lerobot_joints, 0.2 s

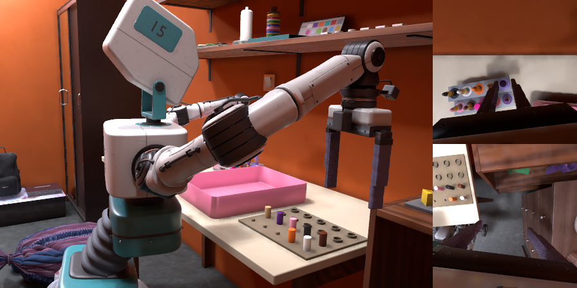R joints 155 64 -129 82 -68 115 -167, 390 -470 246, 0 0 -100, 0 -100 0, 128. L joints 108 53 -97 53 84 -79 23, 636 544 130, 39 17 -91, 39 -92 0, 35. Torso joints 217. Base. Camera -87 -1075 463, 30 94 -17, 95 -30 2
{"right_j1.pos": 155.4, "right_j2.pos": 64.1, "right_j3.pos": -129.3, "right_j4.pos": 81.9, "right_j5.pos": -67.9, "right_j6.pos": 114.9, "right_j7.pos": -166.7, "right_grip.pos": 100, "left_j1.pos": 107.7, "left_j2.pos": 53.4, "left_j3.pos": -97.0, "left_j4.pos": 53.2, "left_j5.pos": 84.4, "left_j6.pos": -78.9, "left_j7.pos": 22.5, "left_grip.pos": 28, "t1.pos": 217.1, "forward.pos": 0.0, "left.pos": 0.0, "turn_left.pos": 0.0}

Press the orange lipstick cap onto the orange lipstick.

{"right_j1.pos": 155.4, "right_j2.pos": 64.3, "right_j3.pos": -129.4, "right_j4.pos": 82.0, "right_j5.pos": -68.0, "right_j6.pos": 114.8, "right_j7.pos": -166.7, "right_grip.pos": 100, "left_j1.pos": 111.3, "left_j2.pos": 55.0, "left_j3.pos": -96.4, "left_j4.pos": 61.8, "left_j5.pos": 84.2, "left_j6.pos": -82.5, "left_j7.pos": 26.0, "left_grip.pos": 28, "t1.pos": 217.9, "forward.pos": 0.2, "left.pos": 0.0, "turn_left.pos": 0.0}
